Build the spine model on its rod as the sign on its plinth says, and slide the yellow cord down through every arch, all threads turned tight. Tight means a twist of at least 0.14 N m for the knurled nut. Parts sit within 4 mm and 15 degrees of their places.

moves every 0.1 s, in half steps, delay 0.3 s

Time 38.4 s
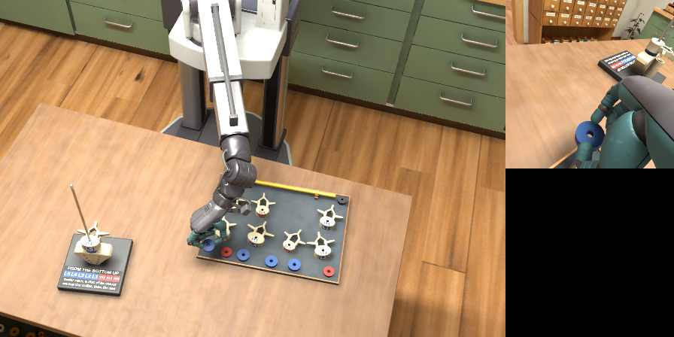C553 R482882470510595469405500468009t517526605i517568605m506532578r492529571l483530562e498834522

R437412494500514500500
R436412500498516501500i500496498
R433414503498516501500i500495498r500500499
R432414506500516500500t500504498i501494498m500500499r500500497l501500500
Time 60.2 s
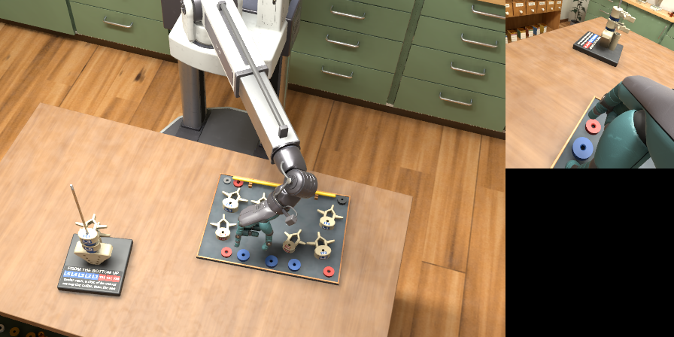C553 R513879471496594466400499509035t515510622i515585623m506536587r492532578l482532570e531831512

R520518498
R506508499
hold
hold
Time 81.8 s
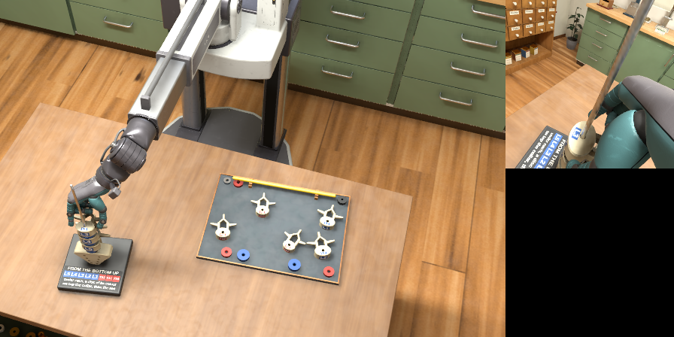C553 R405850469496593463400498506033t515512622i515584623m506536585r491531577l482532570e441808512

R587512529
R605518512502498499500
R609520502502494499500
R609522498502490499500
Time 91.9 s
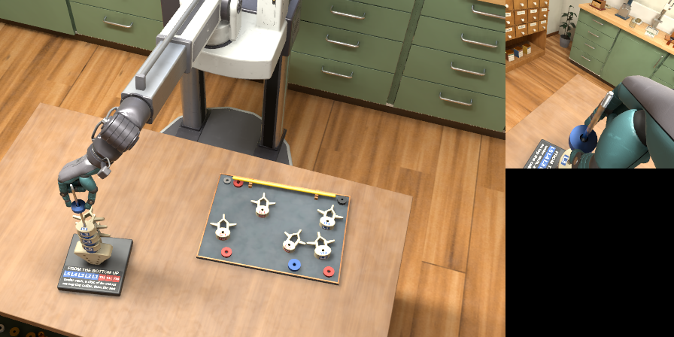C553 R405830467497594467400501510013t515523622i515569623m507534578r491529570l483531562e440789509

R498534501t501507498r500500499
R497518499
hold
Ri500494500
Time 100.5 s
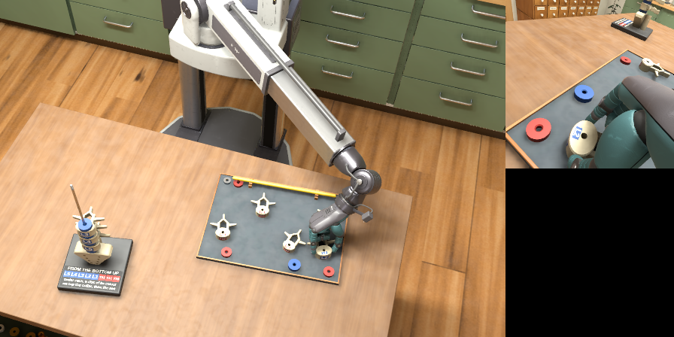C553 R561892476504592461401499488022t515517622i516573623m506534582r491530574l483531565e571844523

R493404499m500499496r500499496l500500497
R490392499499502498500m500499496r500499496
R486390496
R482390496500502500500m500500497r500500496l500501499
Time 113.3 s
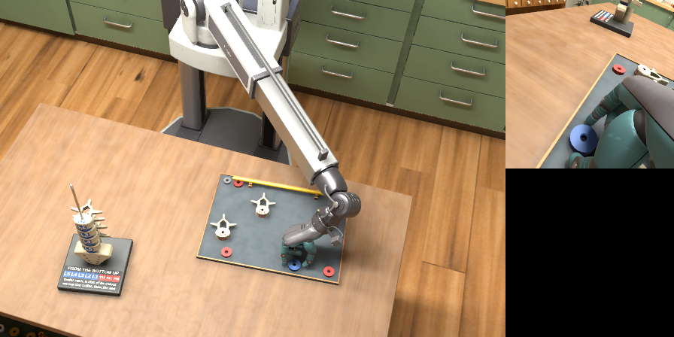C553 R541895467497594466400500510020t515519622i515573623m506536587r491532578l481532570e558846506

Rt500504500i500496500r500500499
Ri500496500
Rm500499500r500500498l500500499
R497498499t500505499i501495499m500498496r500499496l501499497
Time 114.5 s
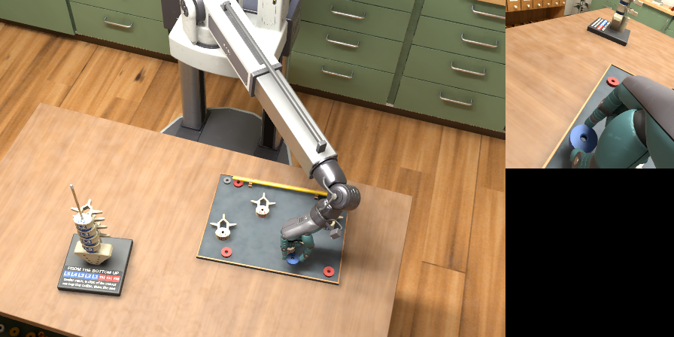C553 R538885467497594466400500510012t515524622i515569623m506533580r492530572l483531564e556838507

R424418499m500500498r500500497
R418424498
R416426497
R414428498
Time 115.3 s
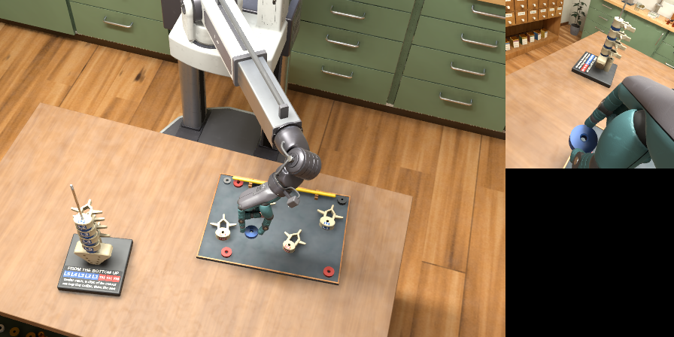C553 R508851467497594466400500509012t515524622i515569623m506533576r492529569l483531561e530809508

R407438498
R405440499
R403442500
R402442498
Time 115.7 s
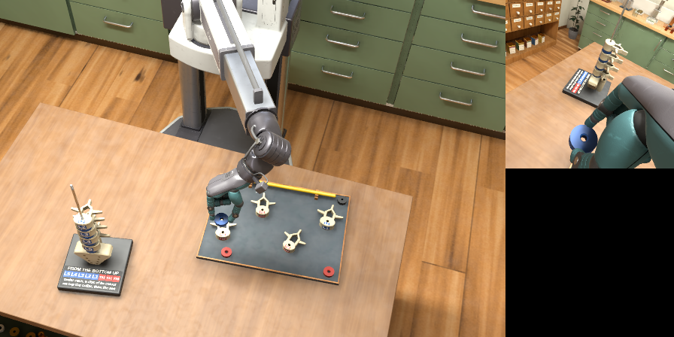C553 R489837467497594466400501509012t515524622i515569623m506533576r492529569l483531561e514797509

R402444498
R402444498
R402446498501502502500
R401448499
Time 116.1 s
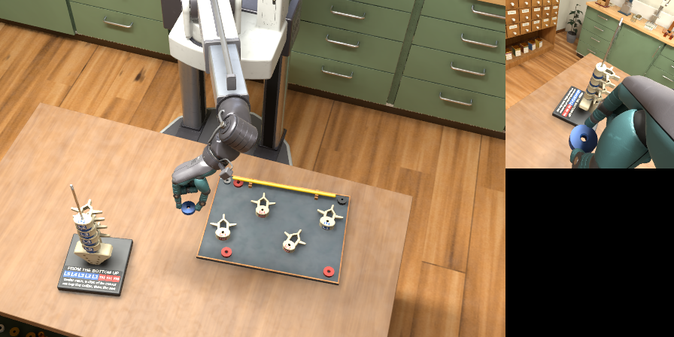C553 R469825467497594466400501509012t515524622i515569623m506533576r492529569l483531561e497786509

R399450500
R397452501
R396456499
R395458497t502508499i501493499
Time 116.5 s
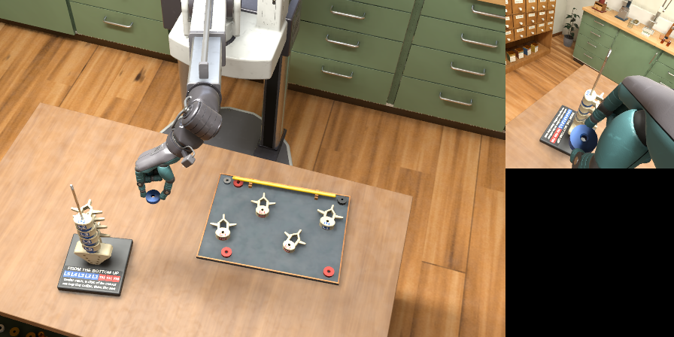C553 R448814467497594466400500510012t515524622i515569623m506533576r492529569l483531561e480776508

R393464498
R394470500
R403480500
R419490500
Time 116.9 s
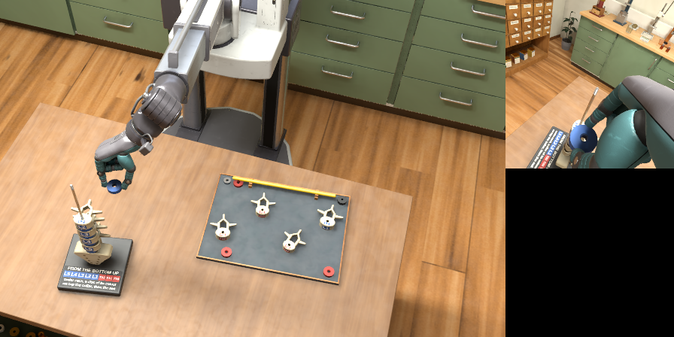C553 R427804467497594466400500510012t516524622i515569623m506533576r492529569l483531561e461768508

R440498499
R459504500
R478504498
Rt500508498
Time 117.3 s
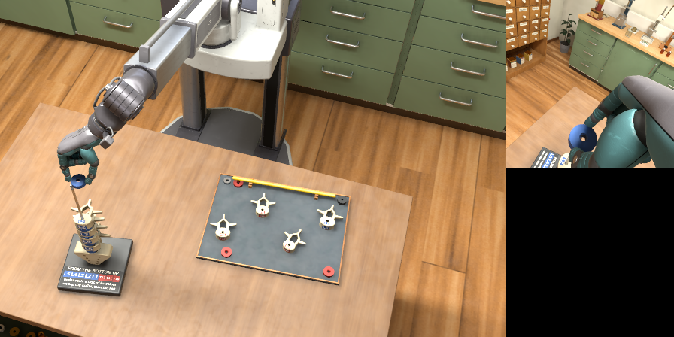C553 R409801467497594466400500510012t516524622i515569623m506533576r492529569l483531561e444764508

hold
hold
R501506502
R501510502502500499500
R500512500
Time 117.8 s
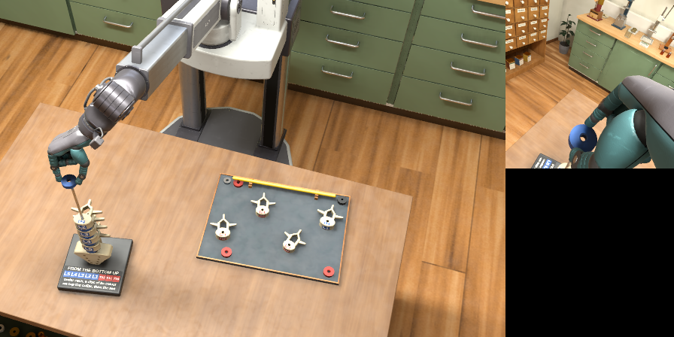C553 R405801467497594466400500510012t516524622i515569623m506533576r492529569l483531561e440764508

R498510501
R498510501
R498510501
R499514498
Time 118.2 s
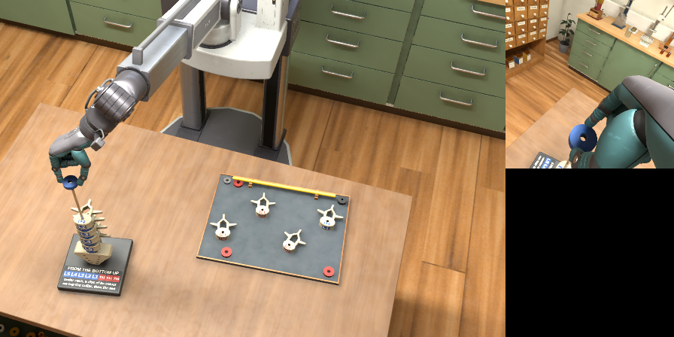C553 R405803468497594467400500510012t516524622i515569623m506533576r492529569l483531561e440766508

R497518499
R497526499
R498534501
R500548500
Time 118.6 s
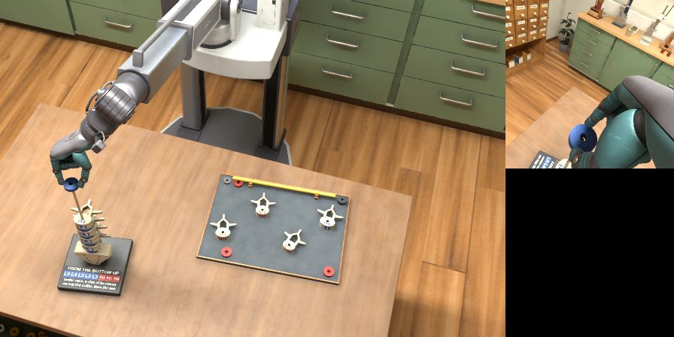C553 R405805468497594467400500510012t516524622i515569623m506533576r492529569l483531561e440768508

R499562498t499507498
R497578499
R497584499
R498582501
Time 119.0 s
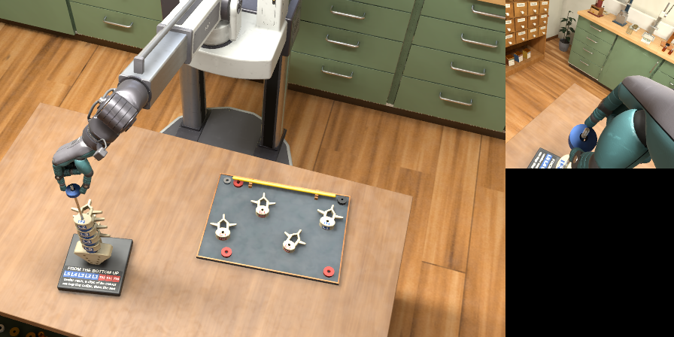C553 R405812468497594467400500510012t516524622i515569623m506533576r492529569l483531561e440774508

R498574501
R498558501
R497544499
R498528501
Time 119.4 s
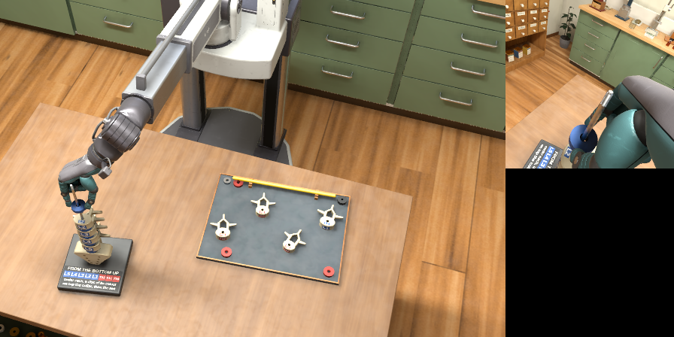C553 R405829468497594467400500510012t515524622i515569623m506533576r492529569l483531561e440789509

R498514501
R500504500
hold
hold
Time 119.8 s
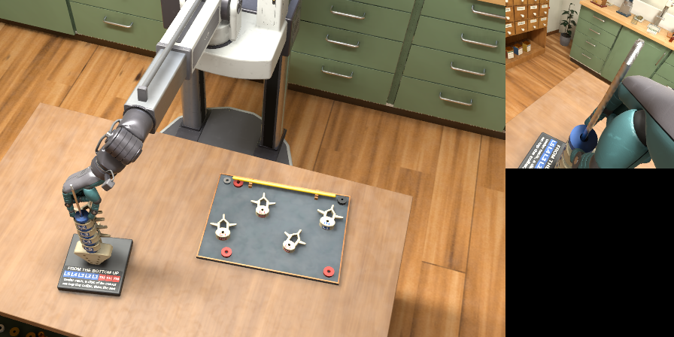C553 R405839468497594467400500510012t515524622i515569623m506533576r492529569l483531561e440797509

R497500499
Rt501506499i501494500
Rt500502500i500498500r500500499
R498498501t500499500i500501500r500500499
Rr499500500
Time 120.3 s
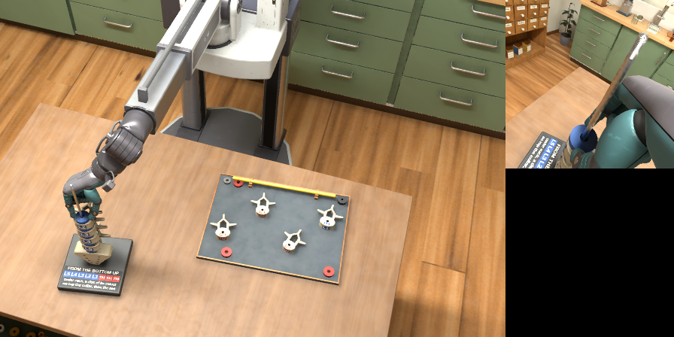C553 R405840468497594467401500510012t515524622i515569623m506533576r492529569l483531561e440798509

R498496501t500499500i500501500r499500500
R498486505t500499500i500501500r500500499
R500476516t500497500i500503500r500500499
R506476538t500494500i500507500m500501503r500501502l500500502
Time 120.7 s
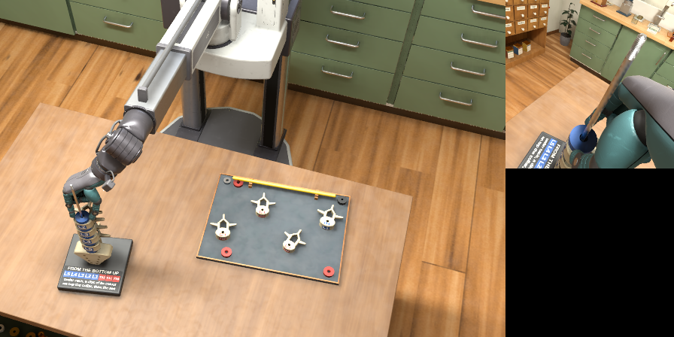C553 R405840468497594467401500510014t515522622i515571623m506533575r492529569l483531561e440798509

R518482556t500491500i500510500m500500505r500501503l499501504
R552500556t500492500i500510500m500500506l500501505
R585516544m500501506r500501503l500501505
R605526530m500501503r500501503l500501504
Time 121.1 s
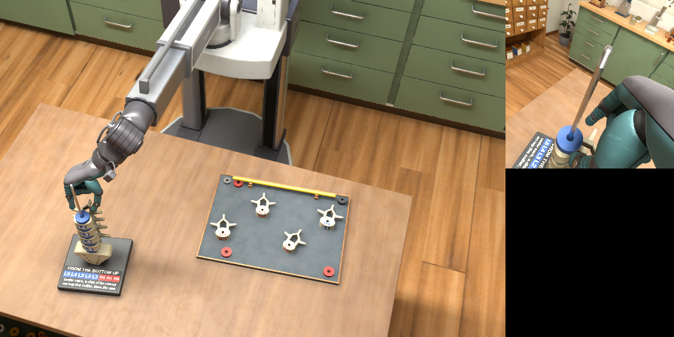C553 R406836473497594467401500510020t515519622i515575623m507533577r492529570l483531562e441795513

R609528526m500501503r499501503
R609530521m500501503r499501503l500501502
R608530520500502500500l500501502
R608530517499504498500m500501502r500500502
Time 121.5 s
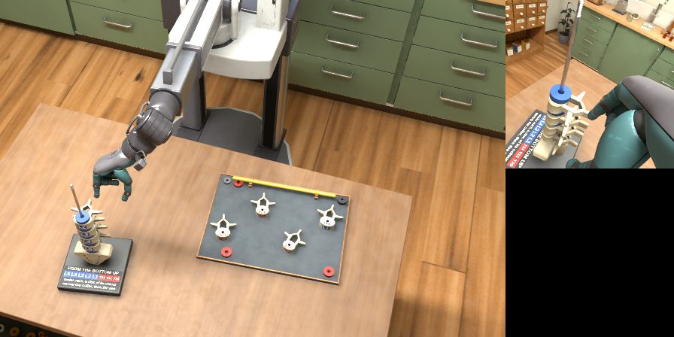C553 R424839482496594466401500510031t515512622i515583623m507534583r492531574l482532567e455797523

R610530516499504498500m500502501
R610532516499504498500l500500501
R608532517499506498500m500501501l500500502
R607530515499506498500
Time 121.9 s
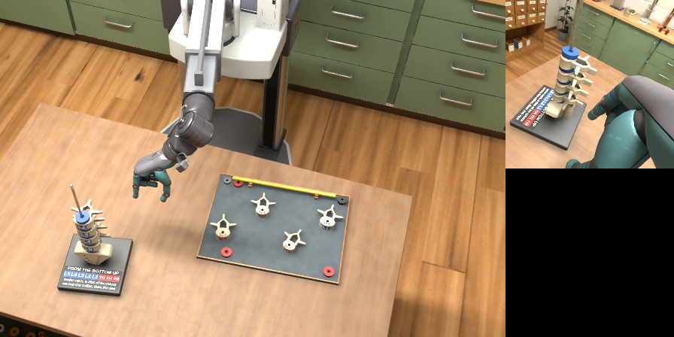C553 R447845486495594466401500512032t515512622i515583623m507535586r491531577l482533569e475802527

R609530514499506498500
R609530514499506498500
R609530514499508498500
R608530512500508500500
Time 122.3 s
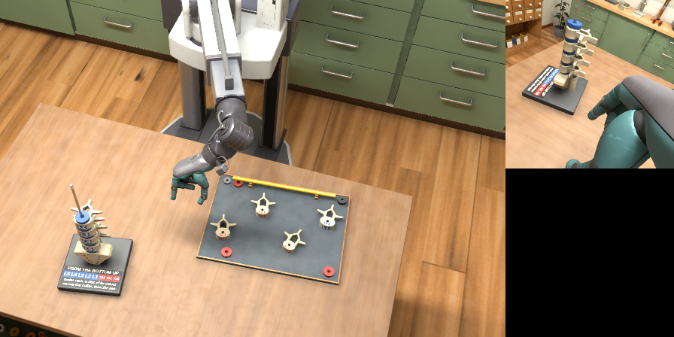C553 R471851489494593465401499516033t515512622i515583623m507536587r491531578l481532570e495808530

R608532512500506500500
R608532512499506498500
R608532512499506498500
R608532512499506498500
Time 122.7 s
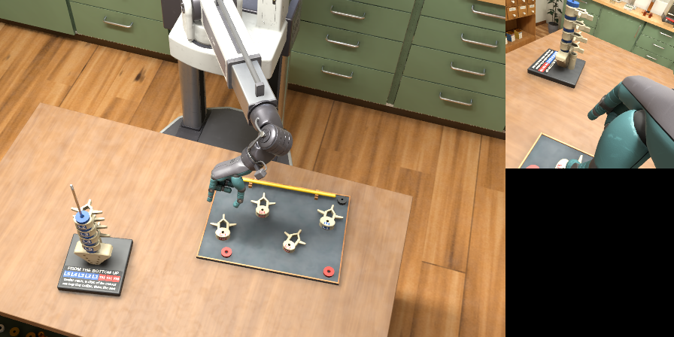C553 R494858492491593464402499522033t515512622i515583623m507536587r491531578l481532570e515814531

R609534514499506498500
R607536515499506498500
R606534513499506498500
R606536513499506498500
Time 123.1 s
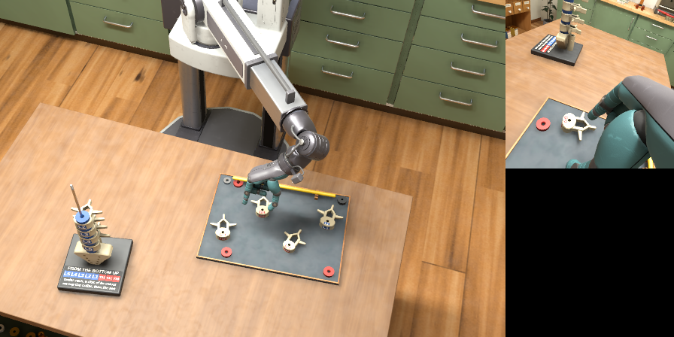C553 R517865495489592463404499526033t515512622i515583623m507536587r491531578l481532570e536819531

R606540513
R604542513499502498500
R599542513
R587540511501502497500
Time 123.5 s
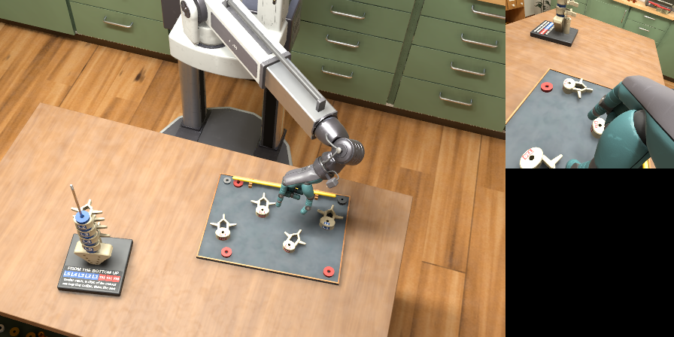C553 R540872498487592463405499531033t515512622i515583623m507536587r491531578l481532570e557826531

R570538511
R548532507
R530524504
R514514501
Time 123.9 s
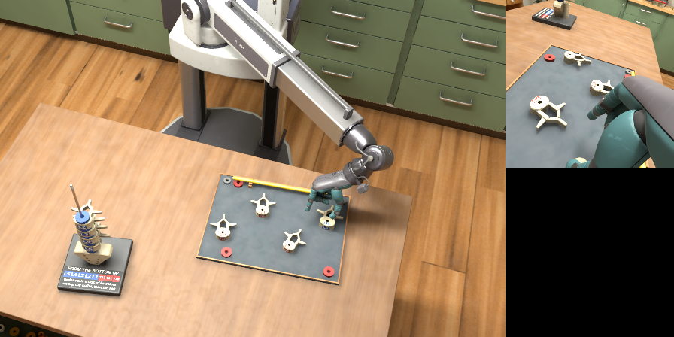C553 R561881500487592463405500532033t515512622i515583623m507536587r491531578l481532570e576833532

hold
R497500499500500500500
hold
R496500498t500502500
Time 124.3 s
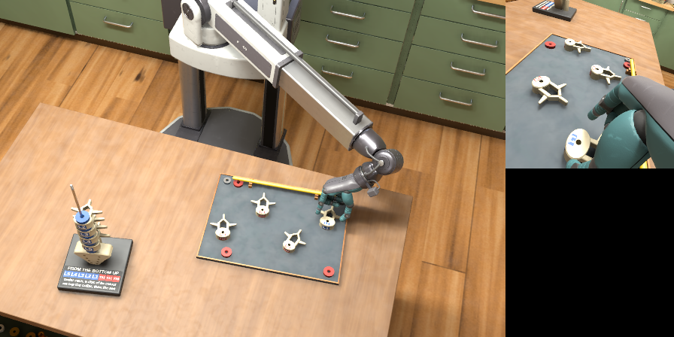C553 R567886501488592463405500532033t515512622i515583623m507536587r491531578l481532570e583838533

R494508497
R493518495t501506499i500496500m500499498r500499497l501499499
R493528495t500500499i499501500m499500500r500500499l501500501
R495532496t500499500
R496524498t500503500i500497500m500500499r500500499l501500500
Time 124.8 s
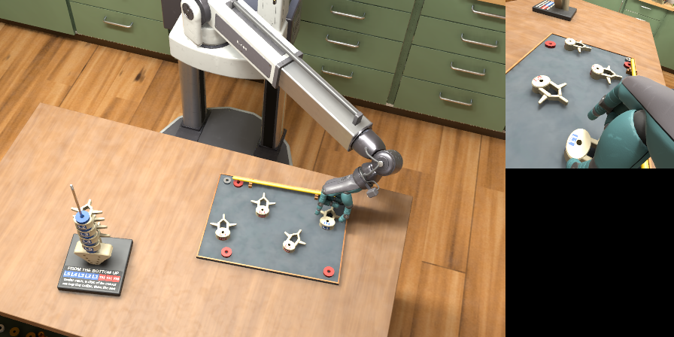C553 R566887501487592463405500532031t515513622i515583623m507536587r491531578l481532570e583839532

R497514499t500505499i500494500m501498496r500499496l501499497
R497506499t500506499
Rt500497500i500502500m500501502r500500501l500501502
Rm500501503l500501502
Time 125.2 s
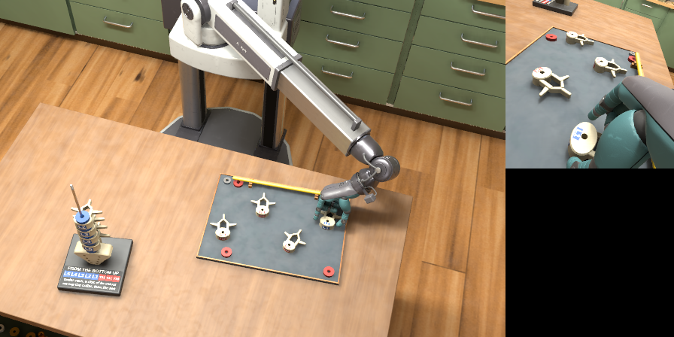C553 R566892500487592463405500532028t515515622i515581623m506536586r491531578l482532570e582844532

Ri500503500
Rt500499501m500501501l500501502
Rt500503500i500498500
Rt500504500i500497500
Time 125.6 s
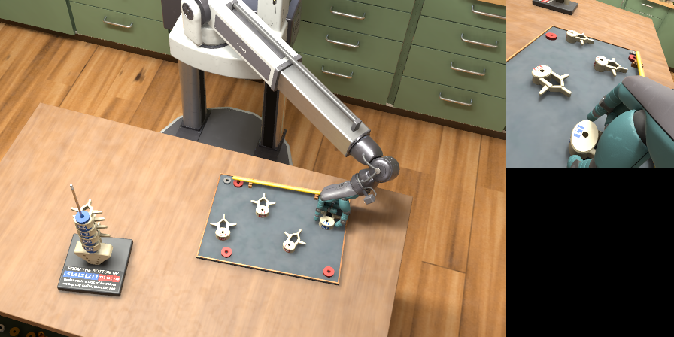C553 R566893500487592463405500532028t515515622i515581623m507536586r491531578l482532569e582845532

Rt500504500i500497500
Ri500497500
hold
Ri500497500
Rt500501500
Rt500502500i500497500
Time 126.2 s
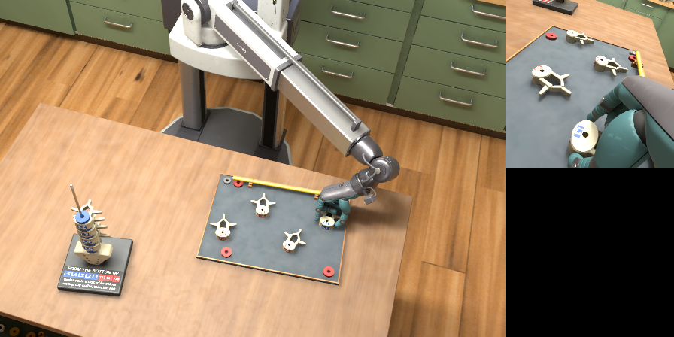C553 R566893500487592463405500532024t515518622i515577623m507536586r491531578l482533571e582845532

Rt500499500i500497500
Rt500504499i500493499m500500499r500500499l501500499
Rt501509498i501488499m500498496r500499496l501499497
Rt501514497i501487498l502499496
R497490499m500498496r500499496l502499496
R495476498i501488498m500498496r500499496l502500496
R487456498m500498496r500499496l501499496
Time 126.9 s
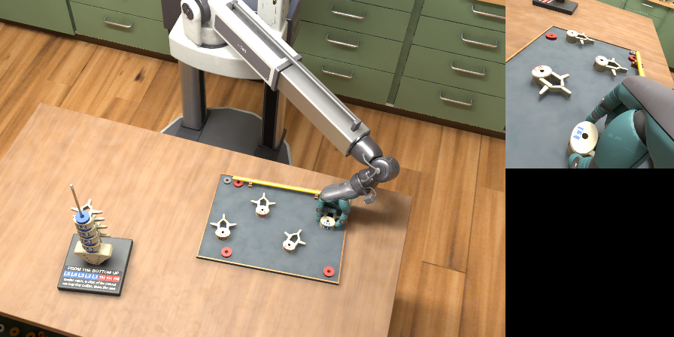C553 R566893500487592463405500532022t515518622i515574623m507536585r491531578l482532569e582845532

R478440494m500499496r500499496l501499496
R460424490m500499496r500499496l501499496
R445416488m500499496r500499496l501500496
R429414485m500499496r500499496
